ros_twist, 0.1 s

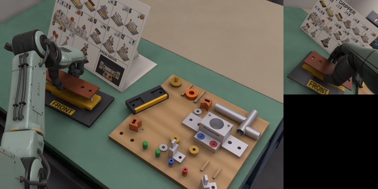R 637 230 93, 1 8 -100, 99 -16 -1, 50, tips 19 22 149, 30 90 150, 8 90 149, -13 52 68. Base. Camera 15 -265 819, 64 25 -73, 36 -93 -1

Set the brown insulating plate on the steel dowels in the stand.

twist: {linear: {x: 0.002, y: 0.003, z: -0.011}, angular: {x: 0.00, y: 0.00, z: 0.00}}
gripper: {position: 0.035}
thumb: {thumb_x: 0.000, thumb_y: 0.000, thumb_z: 0.000}
index: {index_x: 0.000, index_y: 0.000, index_z: 0.000}
middle: {middle_x: 0.000, middle_y: 0.000, middle_z: 0.000}
ring: {ring_x: 0.000, ring_y: 0.000, ring_z: 0.000}
cmd_vel: {linear: {x: 0.000, y: 0.000}, angular: {z: 0.00}}
